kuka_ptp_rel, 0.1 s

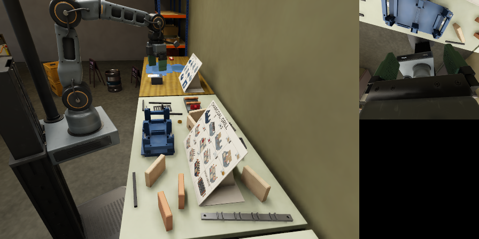R joints 7 0 103 0 78 -7, 430 -46 431, 0 0 -100, 0 -100 0, 94. Torso joints 579. Base. Camera -1 -882 682, 48 71 -51, 83 -55 2

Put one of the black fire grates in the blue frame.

PTP_REL {A1 0.12, A2 -0.02, A3 -0.01, A4 0.01, A5 0.03, A6 -0.12}
SET_base({forward 4.7, left 0.0, turn_left 0.30})
